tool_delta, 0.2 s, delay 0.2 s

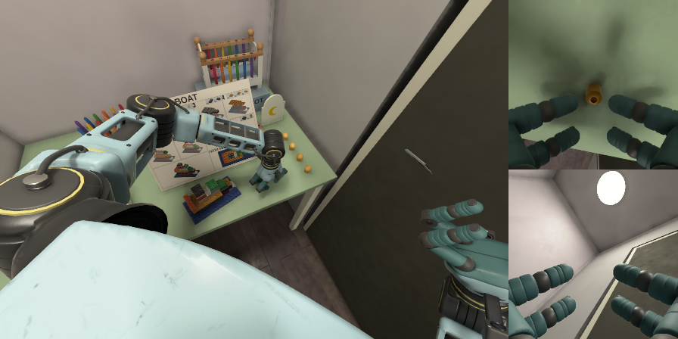R 264 191 68, -37 -85 38, 75 -51 -42, 34, tips 19 -25 109, 19 25 109, -19 25 110, -19 -25 110. L 51 647 354, 0 100 0, 78 0 62, 25, tips 19 21 109, 19 -21 109, -19 -21 109, -19 21 109. Base. Head 29 57. Camera 660, 0 84 54, 100 0 0

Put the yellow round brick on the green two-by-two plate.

R500500500500500500501t500500501i500500501m500500500r500500500 L500500514500500500499t500500500i500500500m500500500r500500500 B500500500
